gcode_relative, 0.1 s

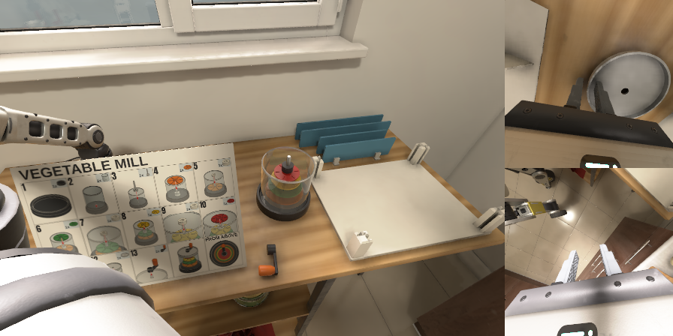R 349 -250 1137, 0 0 -100, 100 0 0, 41. L 268 640 815, -1 0 -100, 57 82 0, 22. Base. Head 34 43. Camera 109 46 1354, 61 41 -68, 56 -83 0

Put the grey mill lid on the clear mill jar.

T2 G91 G1 X0.0 Y0.0 Z0.0 A0.0 B0.0 C0.0 S0.0
